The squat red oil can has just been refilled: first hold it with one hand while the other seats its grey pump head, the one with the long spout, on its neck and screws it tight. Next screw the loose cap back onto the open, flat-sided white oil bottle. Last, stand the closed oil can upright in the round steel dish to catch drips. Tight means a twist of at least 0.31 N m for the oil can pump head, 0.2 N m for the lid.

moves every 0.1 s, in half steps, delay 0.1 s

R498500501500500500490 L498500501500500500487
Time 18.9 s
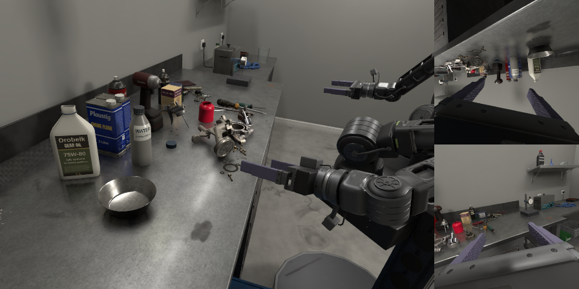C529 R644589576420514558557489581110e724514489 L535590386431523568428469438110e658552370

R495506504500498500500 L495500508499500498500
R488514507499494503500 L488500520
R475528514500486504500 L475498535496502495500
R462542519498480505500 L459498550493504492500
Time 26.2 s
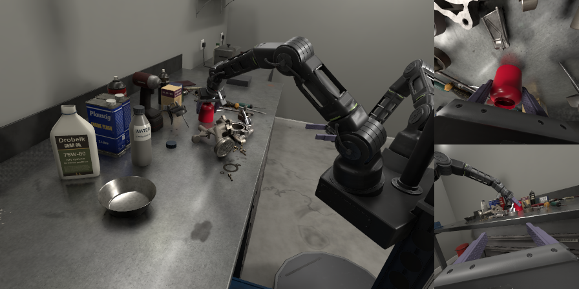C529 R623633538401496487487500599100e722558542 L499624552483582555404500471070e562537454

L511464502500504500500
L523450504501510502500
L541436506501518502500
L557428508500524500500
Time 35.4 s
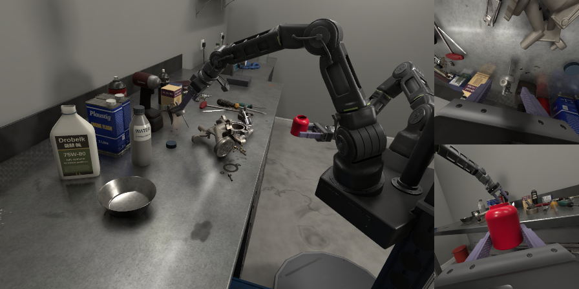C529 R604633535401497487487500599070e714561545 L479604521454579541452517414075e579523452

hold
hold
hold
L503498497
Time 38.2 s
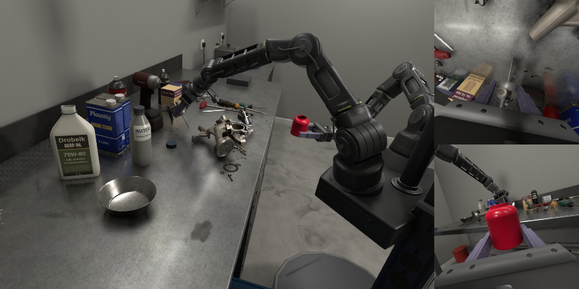C529 R604633535401497487487500599070e714561545 L471618528453578541452516414050e574535466

L502498499500500500490
L502498499500500500490
L501498497500500500490
hold
hold
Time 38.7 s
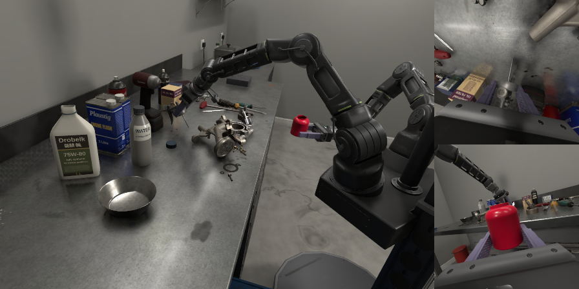C529 R604633535401497487487500599070e714561545 L471618528453579541452516414050e574535466

hold
hold
L502494499500502500500
L502488499500504500500
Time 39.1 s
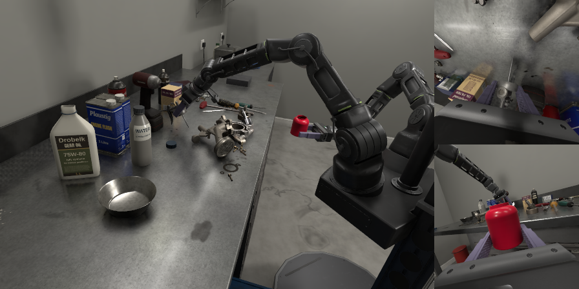C529 R604633535401497487487500599070e714561545 L471618528453579541452516414050e574535466

L502480499500510500500
L504474500501518502500
L514468503503526501500
L526464505504532500500
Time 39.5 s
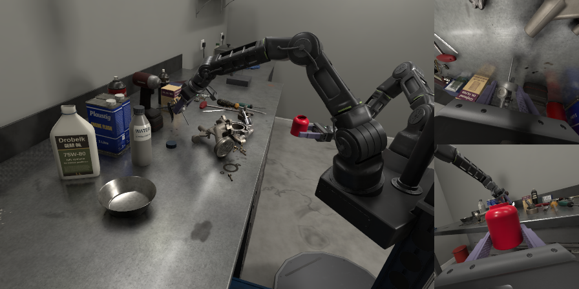C529 R604633535401497487487500599070e714561545 L471614529458578545443516419050e573533463

L543462505505536502500
L562462506507536502500
L580460508509536501500
L591460508511536502500
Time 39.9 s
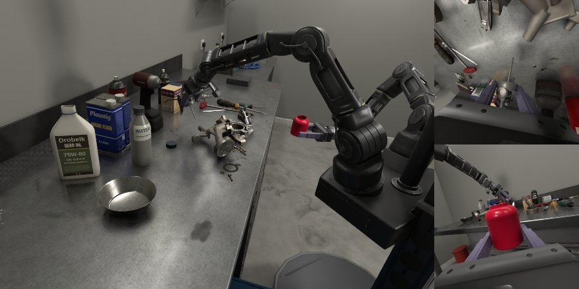C529 R604633535401497487487500599070e714561545 L480607530469576557426518435050e572528452

L598458510511536502500
L600458509511538500500
L600460509511538500500
L597460508511536502500
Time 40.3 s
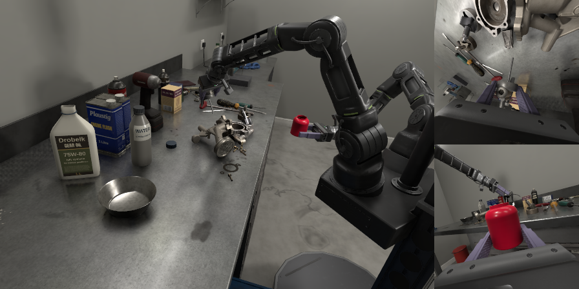C529 R604633535401497487487500599070e714561545 L503597533487570570409521463050e576521439

L599458507513536501500
L599458507513536499500
L598462505511536500500
L600464504511536502500
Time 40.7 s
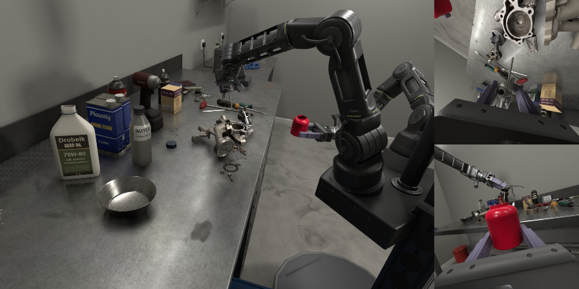C529 R604633535401497487487500599070e714561545 L524588534506563578403522491050e579517429

L601466506511536502500
L598474505511536502500
L598484505511538502500
L598492503511536500500
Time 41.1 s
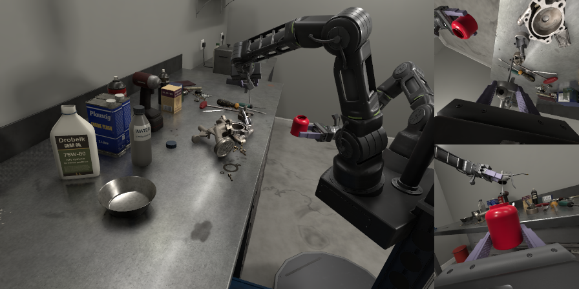C529 R604633535401497487487500599070e714561545 L546583536527557578404519519050e582516424

L600498503511536500500
L599502501511536502500
L597502501513536501500
L597502501511536502500
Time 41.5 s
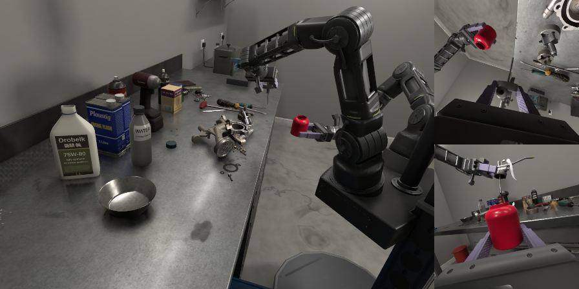C529 R604633535401497487487500599070e714561545 L568583537547551572413515546050e583515424

L599502501511536502500
L596504500511536502500
L596504500511536502500
L594504498511534502500
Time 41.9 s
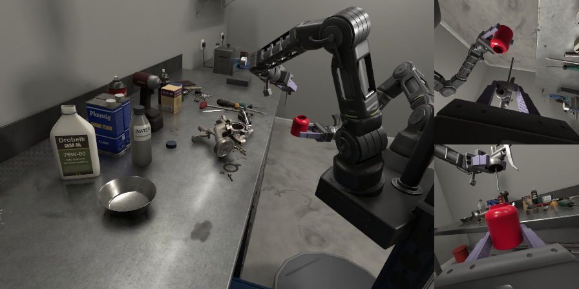C529 R604633535401497487487500599070e714561545 L589584537565546561429508570050e582516428

L587508497511532502500
L574512497509528501500
L555516498506522500500
L538518498504514500500
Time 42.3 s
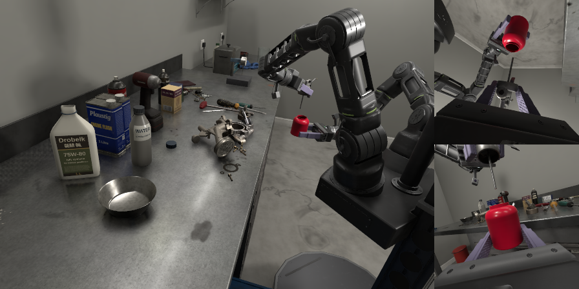C529 R604633535401497487487500599070e714561545 L607586537577543548447501585050e582516435

L518516497503506501500
L507512497502502499500
L501506497
hold
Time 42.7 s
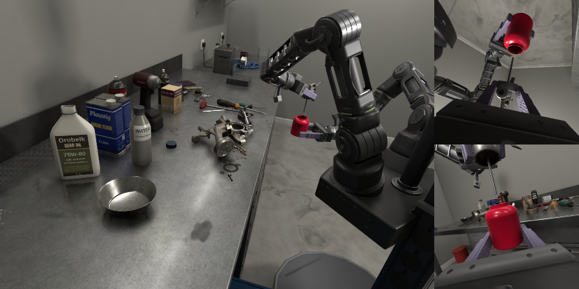C529 R604633535401497487487500599070e714561545 L611590537579542545451500587050e582517438

hold
hold
hold
hold
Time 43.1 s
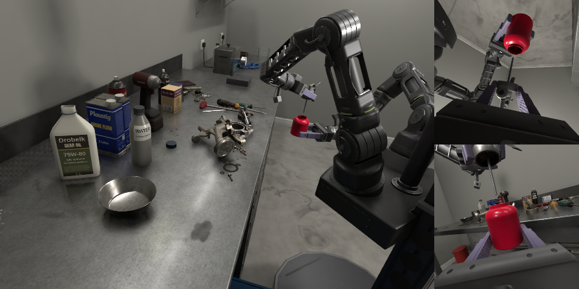C529 R604633535401497487487500599070e714561545 L611590537579542545451500587050e582517439

L499498498
hold
hold
hold
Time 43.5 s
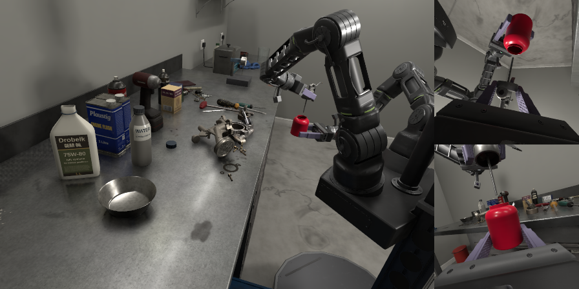C529 R604633535401497487487500599070e714561545 L610590537579542545451500587050e582517439

L501504497
L501510497
L501520497
L499530498
